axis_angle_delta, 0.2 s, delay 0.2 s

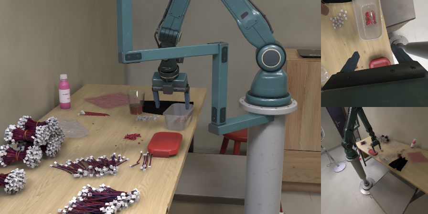R 298 148 412, 25 -30 -92, -75 -66 1, 93. Camera -1041 1143 891, 78 -55 -28, -58 -82 -1

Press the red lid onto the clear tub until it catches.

position: -6.6 7.1 -1.5; rotation: 0.67 0.61 0.42 6.4; gripper: 11.0
